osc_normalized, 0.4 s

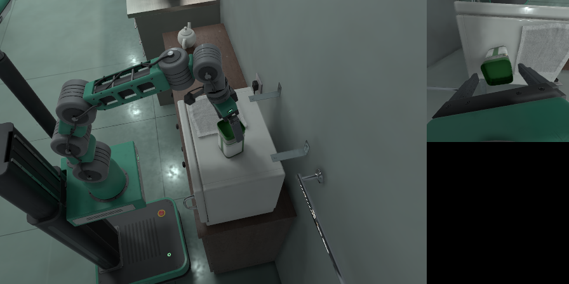R 538 -97 1269, 21 -4 -98, -20 98 -8, 106. Camera 367 -656 2020, 11 56 -82, 96 -27 -5

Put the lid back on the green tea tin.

[0.006, -0.006, -0.006, -0.009, -0.062, -0.001, -1.00]
